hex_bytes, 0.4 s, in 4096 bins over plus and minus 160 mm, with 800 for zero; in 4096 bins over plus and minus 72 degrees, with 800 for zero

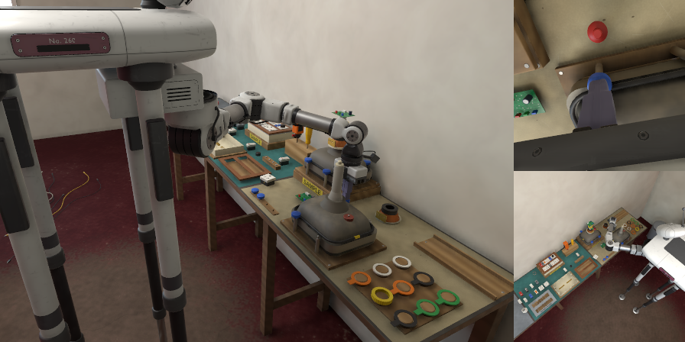R 312 596 1074, -1 100 -1, 46 -1 -89, 0. Base. Camera 1470, 1 43 90, 100 -2 0

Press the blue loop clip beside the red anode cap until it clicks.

8077FE930800800800FF8800800800
